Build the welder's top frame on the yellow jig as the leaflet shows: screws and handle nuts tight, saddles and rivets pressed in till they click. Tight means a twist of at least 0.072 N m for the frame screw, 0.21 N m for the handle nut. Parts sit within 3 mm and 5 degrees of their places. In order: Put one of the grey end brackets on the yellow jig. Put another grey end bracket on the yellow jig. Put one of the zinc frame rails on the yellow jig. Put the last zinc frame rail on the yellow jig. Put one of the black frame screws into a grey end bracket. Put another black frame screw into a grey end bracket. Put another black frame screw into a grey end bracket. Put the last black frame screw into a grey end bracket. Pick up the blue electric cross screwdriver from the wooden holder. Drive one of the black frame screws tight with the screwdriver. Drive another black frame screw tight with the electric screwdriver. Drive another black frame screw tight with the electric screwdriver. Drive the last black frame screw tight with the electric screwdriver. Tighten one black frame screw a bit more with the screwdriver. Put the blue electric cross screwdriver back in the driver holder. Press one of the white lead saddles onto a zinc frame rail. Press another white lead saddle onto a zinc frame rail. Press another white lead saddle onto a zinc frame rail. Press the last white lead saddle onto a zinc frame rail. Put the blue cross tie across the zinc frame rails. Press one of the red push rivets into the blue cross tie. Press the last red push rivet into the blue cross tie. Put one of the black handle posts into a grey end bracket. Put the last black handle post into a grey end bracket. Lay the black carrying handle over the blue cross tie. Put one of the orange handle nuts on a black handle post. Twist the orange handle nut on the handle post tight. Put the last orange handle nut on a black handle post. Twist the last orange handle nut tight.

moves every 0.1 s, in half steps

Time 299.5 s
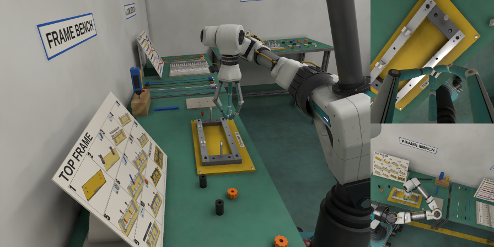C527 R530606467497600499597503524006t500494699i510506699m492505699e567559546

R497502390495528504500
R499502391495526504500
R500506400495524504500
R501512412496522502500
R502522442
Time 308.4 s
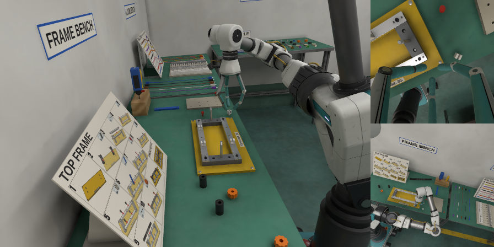C527 R536610502500600499581500559027t500480699i517510699m482510700e601572553

R507526576503478500500
R504532560502484501500
R506528543502488501500
R505522531502492501500
R503512517
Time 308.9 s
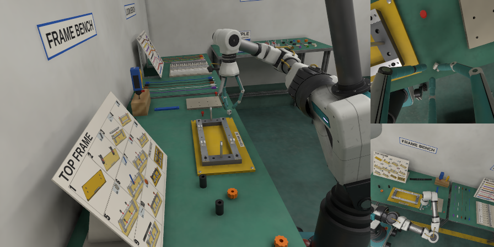C527 R538616515500600499573500569027t500480699i517510699m482510700e612578552

hold
hold
hold
R502510497
R502520497
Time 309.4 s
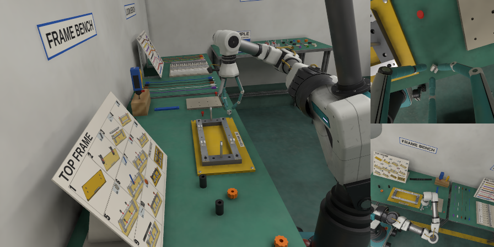C527 R538618517500600500572500569027t500480699i517510699m482510700e613578552

R502524497
R502520497
R502518497
R502514497
hold
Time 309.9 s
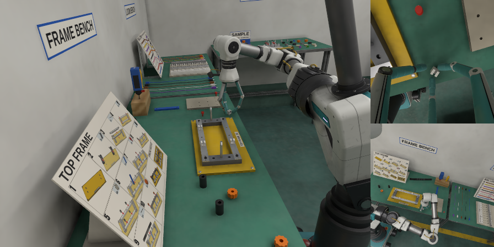C527 R538623516500600500572500569027t500480699i517510699m482510700e615579551

R500502497
hold
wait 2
R503496500
hold
hold
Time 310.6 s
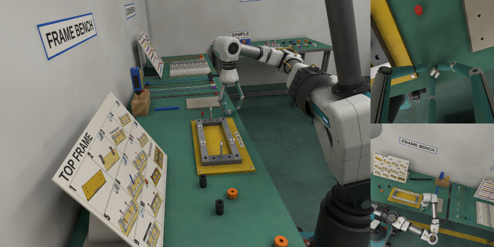C527 R538623517500600500572500569027t500480699i517510699m482510700e615579551

hold
Rt500501501i498499501m503499500
Rt500504501i497498501m505497500
Ri496497500
Rt500506500i495497500m504497500
Rt500506500i495497500m504497500
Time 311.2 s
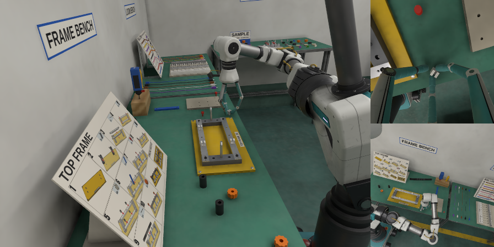C527 R538623517500600500572500569015t500486700i512507700m488507700e615579551

Rt500506500i495497500m504497500
Rt500506500i495497500m505498500
Rt500506500i494497500m505498500
Rt500506499i499500499m501500499
Rt500503499i494497498m505498498
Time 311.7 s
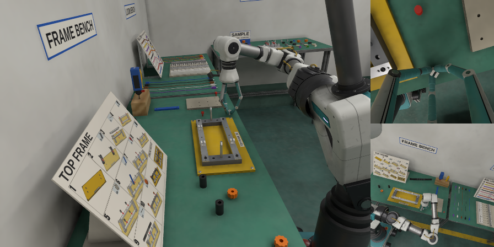C527 R538623517500600500572500569007t500493700i510506701m490505700e615579551

Rt500506497i489494495m511494495
Rt500506497i488493495
hold
Rm511495496
Ri489495496
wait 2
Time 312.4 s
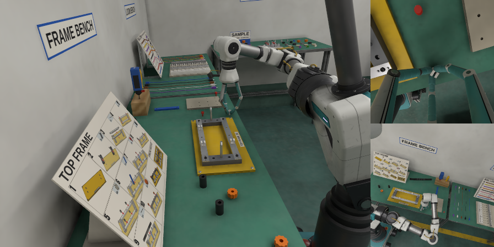C527 R538623517500600500572500569005t500493699i509505700m490505700e615579551

R503490500
R503484500
R501478498
R501478498
hold
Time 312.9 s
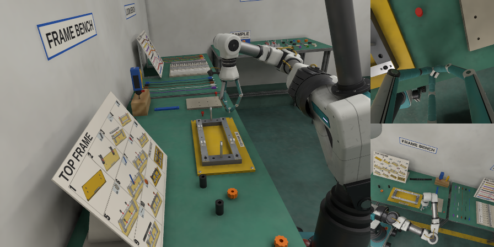C527 R538620517500600500572500569005t500493699i509505700m490505700e614578552

hold
R502496497
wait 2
R500482493502504501500i488496496m512496496
R499466484502510501500
R495450469500518500500
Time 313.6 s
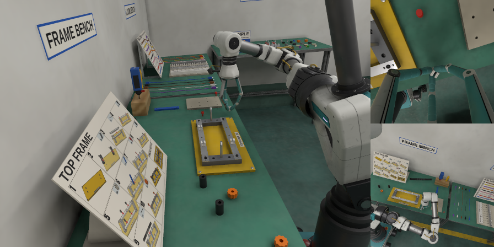C527 R538618516500600500574500568005t500494699i509505700m490505700e613578552

R491446454500526500500
R488454437500534500500
R486464424500538500500
R486474416500542500500
R483478414498542499500
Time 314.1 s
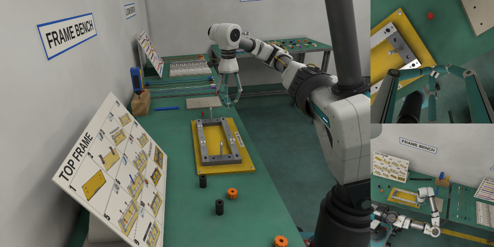C527 R535609503500600500588500547005t500494699i509505700m491505700e598572553

R484486412500542497500
R482492411499542494500
R480496410499542494500e414466486
R479500412499542492500
R482504418499538492500t500504499
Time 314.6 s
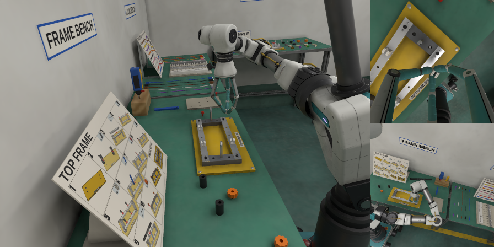C527 R531607486503600500598497519005t500494699i509505700m491505700e577564550

R484512430497532493500
R491524454498522496500
R496530478
R502530494
R501522498
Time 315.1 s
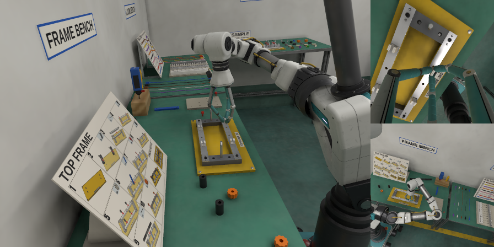C527 R528613475507600498600493501006t500493699i509505700m491505700e568563548

R502514497i487496495
R502508497
R501504498
hold
Rt500507498i489494496m511494496
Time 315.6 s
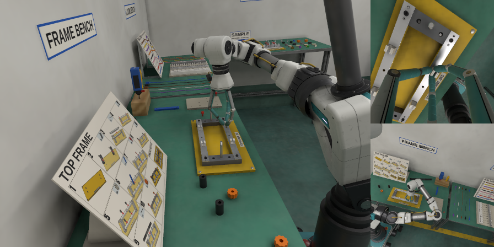C527 R528615475507600498600493501006t500493699i509505700m490505700e569564548

hold
hold
R501500498500498500500
R501500498498496499500
R501502498500496497500
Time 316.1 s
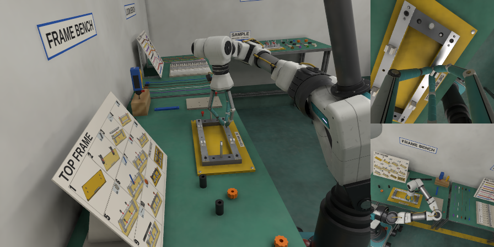C527 R528616475507600498600493502005t500494699i509505700m490505700e569564548

R500502497500496497500
hold
hold
hold
R504498498
R504500498
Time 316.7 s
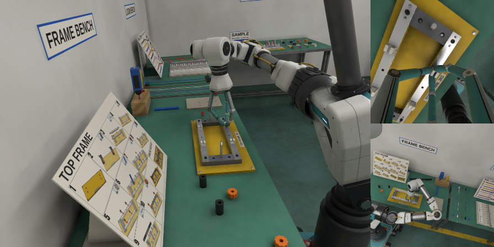C527 R528616475509600497600491504005t500494699i509505700m490505700e568564548

hold
R501500498
R501502498
hold
hold
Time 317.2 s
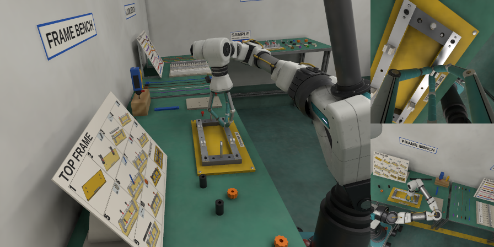C527 R528617475509600497600491504005t500494699i509505700m490505700e569564548

hold
R502500497
R502502497
R501504498
hold
R501502498
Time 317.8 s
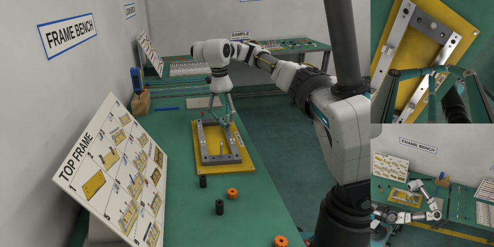C527 R528618475509600497600491504005t500494699i509505700m490505700e569565548

hold
R501504498
R501504498
R501504498
R501506498
Ri489495496m512495496
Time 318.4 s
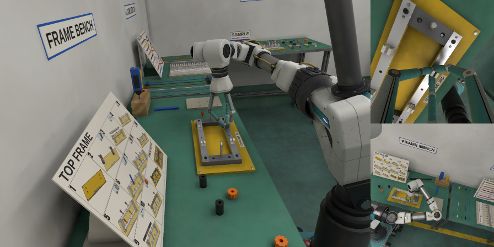C527 R528618475509600497600491504005t500494699i509505700m490505700e569565548

R501508498
hold
hold
R503504500
R503502500
R503498500
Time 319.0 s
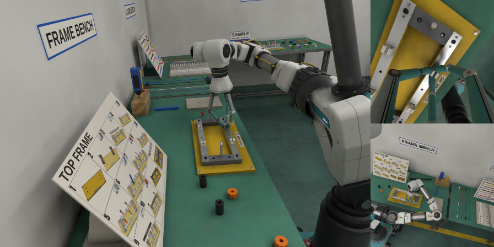C527 R528618475509600497600491504005t500494699i509505700m490505700e569565548

R504496498
R504492498
R504490498
hold
hold
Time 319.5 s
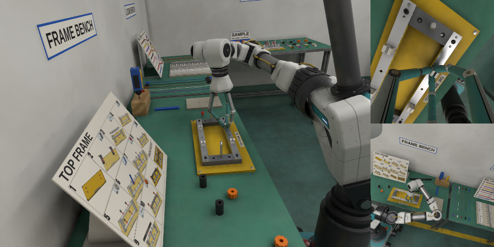C527 R528617475509600497600491504005t500494700i509505700m490505700e569565548

hold
R501494498
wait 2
R501496498
R501498498
R501500498
R502502497
hold
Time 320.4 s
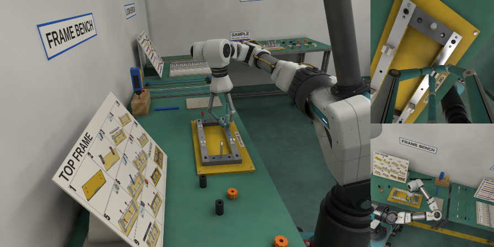C527 R528618475509600498600492504005t500494700i509505700m490505700e569565548

Rt500506497m513496495
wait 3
Rt500504498i491497497m509497496
Rt500502499i497499499m503499499
Rt500499500i501500500m499500500
Rt500499500i501501500m499501500
R501498498t500498500i502501500m498501500
Rt500498500i503502500m497501500
Rt500494500i506503500m495503500
Rt500489501i508505500m493505500
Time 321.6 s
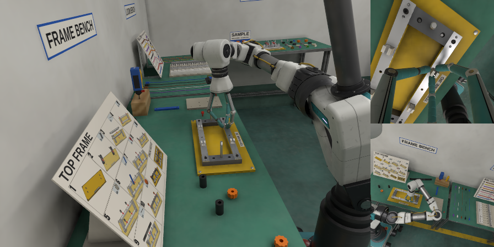C527 R528618475509600497600491504017t500488699i514508700m486507700e569565548

Ri506503500m495504500
hold
Rt500498500i500500499
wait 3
R502488497t500498500i502502501m498501500
R502478497t500493500i506504501m494503500
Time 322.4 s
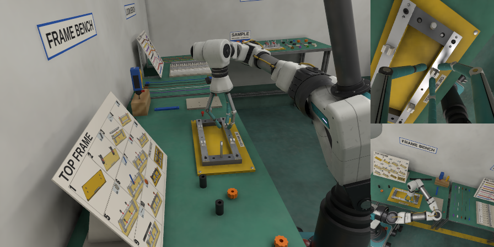C527 R528618475509600497600491504028t500479700i518510699m482511700e569565548

R501466498e503490500
R497456500500502500500i504502500
R481444506502514504500
R459436513504526508500
R443430518505536511500
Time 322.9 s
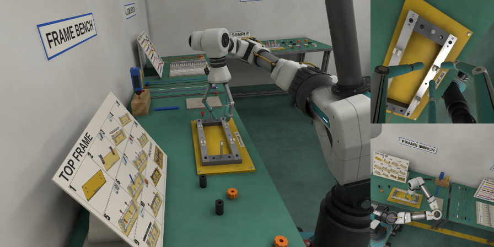C527 R525608476506600498600494496042t500473700i524514700m476514700e567561547

R437432524506540512500e489472492
R436452538505542511500
R439476552503542507500
R441494566500544503500
R443504573502544501500
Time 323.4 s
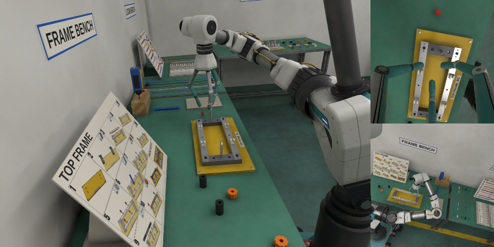C527 R510599486500600499594499465042t500473700i524514700m476514700e566558546

R444506575502544501500
R445508574502544501500
R444506575502544501500
R444508575502544501500
R445508574502544501500e500500500
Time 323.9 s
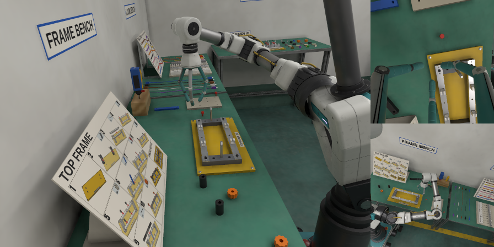C527 R498601503500600499576499435042t500473700i524514700m476514700e567561547

R446508572502544501500
R446506572502544501500
R443508573503544502500
R442512574502544501500
R442514572502544501500
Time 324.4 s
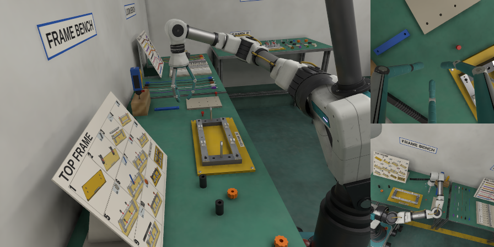C527 R485604520500600499550499413042t500473700i524514700m476514700e565560546

R443522570502544501500
R441530569503544502500
R440534568503544502500
R440536563502542501500
R449540555502536501500
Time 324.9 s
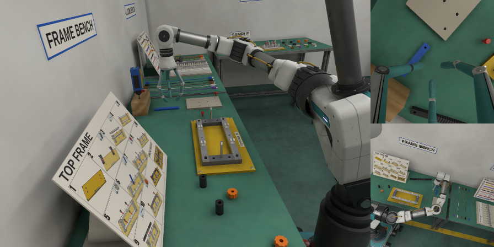C527 R472611536500600499518499402042t500473700i524514700m476514700e557561543

R462544544502528501500
R474538530502520504500
R484532518502514501500
R493518510
R499506502502502501500
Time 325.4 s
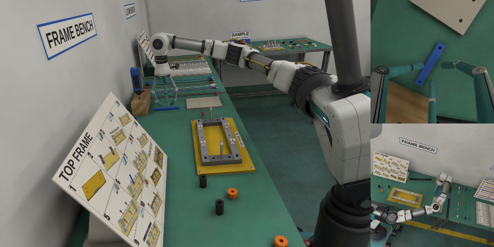C527 R466619543500600500503500400042t500473700i524514700m476514700e553563541

hold
hold
hold
R501508498
R501518498e497504500
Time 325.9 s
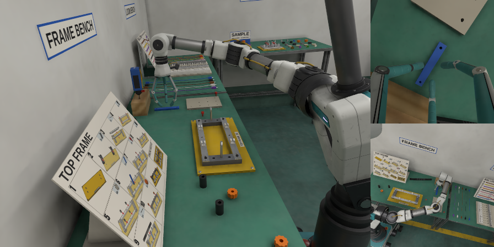C527 R466620544500600500503500400042t500473700i524514700m476514700e554563541

R503524500
R503520500
R504512498
R504510498
R502510497
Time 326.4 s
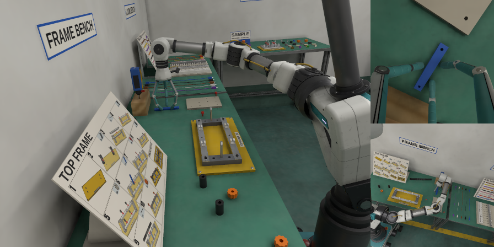C527 R466624544499600500503500400042t500473700i524514700m476514700e554564542

R501508498
hold
hold
R501500498
R501502498m500500499
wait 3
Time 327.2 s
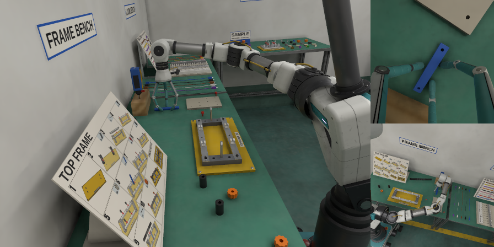C527 R466626544500600500503500400042t500473700i524514699m476514699e554565542

Rt500506500i495497500m504498500
Rt500512500i490495500m509495500
Rt500512500i490494500m510495501
Rt500506500i490494500m504498501
Rt500503498i497498498m502498498
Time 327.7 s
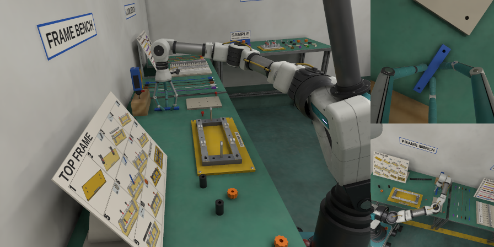C527 R466626544500600500503500400029t500481701i521512701m483511700e554565542

Rt500508496i491495496m506494496
Rt500509497i489493496m508493496
Ri490493497
R502496497i496494498m506492497
R501490498i498494499
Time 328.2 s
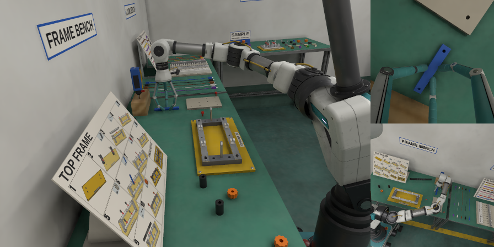C527 R466626544500600500503500400024t500482699i516511698m485510698e554565542

R501486498
R501480498
R502478497t500509497m504492498
R502478497
R502484497
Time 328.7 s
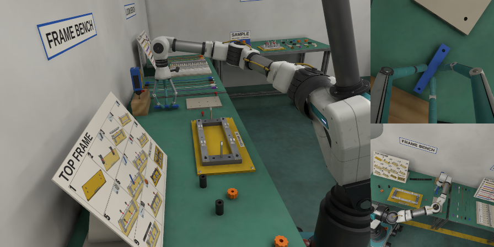C527 R466623544499600500503500400024t500482699i516510698m485510698e554564542

R502490497i498495499m503492498
R502494497
hold
Ri499494499m503492498
hold
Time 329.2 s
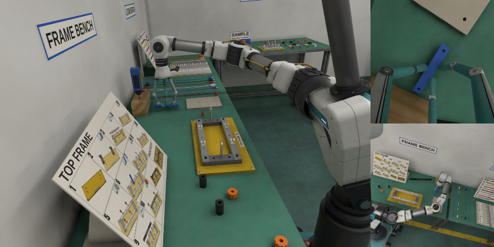C527 R466622544500600500503500400024t500481699i516510698m485509698e554563542

R505490493
R509476487501498498500
R517458476
R524440463502496497500i500494499
R533438443502496497500
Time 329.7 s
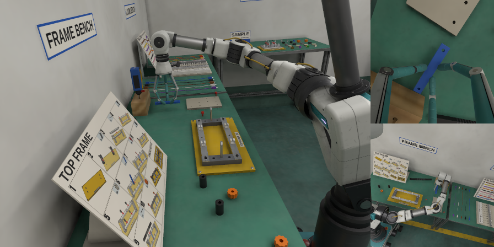C527 R468615539501600501504501400024t500481699i517510698m485509698e555562542

R545450416502498497500
R551464397
R554472389
R554474386e510492503
R555474385
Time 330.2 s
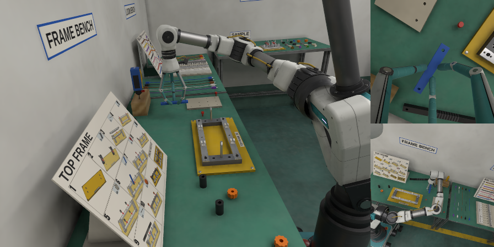C527 R479608517501600503505502400025t500481699i517509698m485509698e558560543

R558474384
R561476384
R561482386
R566486390
R572494392e493492495
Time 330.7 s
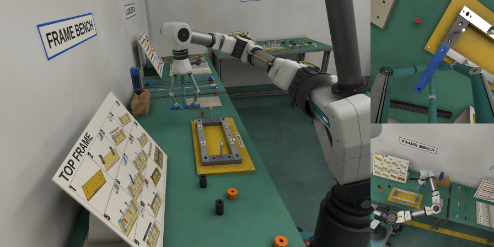C527 R492604492501600503505502400024t500481699i517509698m485509698e557557542

R574502396
R576504397
R576506400
R575508401
R573510405
